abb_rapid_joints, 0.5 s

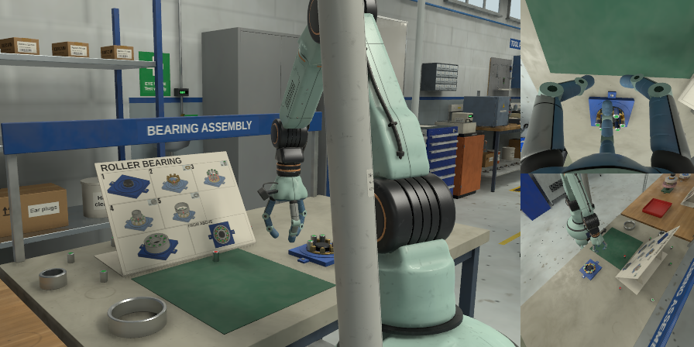R joints 25 18 115 4 41 2, 381 -181 980, 0 0 -100, 87 -50 0, 44, tips 0 -30 146, 26 15 147, -26 15 146. Torso joints 294. Base. Camera -369 679 1327, 69 -70 -17, -71 -70 1
MoveAbsJ [25.1,17.9,115.5,4.3,40.9,1.5], vmax, fine, tool0;
g_MoveTo 44.4;
Set_thumb [0.0,-30.2,146.4];
Set_index [26.0,15.1,146.9];
Set_middle [-26.3,15.2,146.3];
Set_torso [294.4];
Set_base [0.0,0.0,0.0];

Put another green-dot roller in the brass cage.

MoveAbsJ [25.3,17.9,115.5,4.3,40.9,1.3], vmax, fine, tool0;
Set_thumb [0.0,-30.5,146.9];
Set_index [25.8,15.1,147.0];
Set_middle [-26.5,14.8,146.4];
Set_base [4.1,32.9,-2.0];
